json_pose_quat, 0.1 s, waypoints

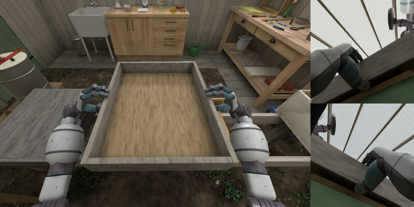R 594 -242 997, -1 100 -1, 2 1 100, 79, tips 21 4 153, 30 103 155, 6 104 154. L 591 222 998, 1 -100 -1, -1 1 -100, 79, tips 21 -4 153, 30 -102 154, 6 -103 154. Base. Head 0 49. Camera 206 0 1419, 66 0 -75, 0 -100 0
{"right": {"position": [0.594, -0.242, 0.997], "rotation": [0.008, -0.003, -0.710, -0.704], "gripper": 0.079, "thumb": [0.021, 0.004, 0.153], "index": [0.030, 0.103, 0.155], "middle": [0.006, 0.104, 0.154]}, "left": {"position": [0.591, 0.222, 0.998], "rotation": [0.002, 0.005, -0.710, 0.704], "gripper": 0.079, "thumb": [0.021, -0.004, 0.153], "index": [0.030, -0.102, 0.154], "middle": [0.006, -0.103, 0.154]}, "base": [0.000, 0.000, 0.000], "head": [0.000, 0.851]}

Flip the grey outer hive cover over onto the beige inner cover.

{"right": {"position": [0.565, -0.239, 1.021], "rotation": [0.002, 0.000, -0.710, -0.705], "gripper": 0.064, "thumb": [0.024, 0.049, 0.147], "index": [0.029, 0.082, 0.152], "middle": [0.006, 0.093, 0.152]}, "left": {"position": [0.563, 0.219, 1.021], "rotation": [-0.004, 0.003, -0.709, 0.706], "gripper": 0.064, "thumb": [0.024, -0.046, 0.149], "index": [0.029, -0.084, 0.152], "middle": [0.006, -0.093, 0.152]}, "head": [-0.005, 0.852]}
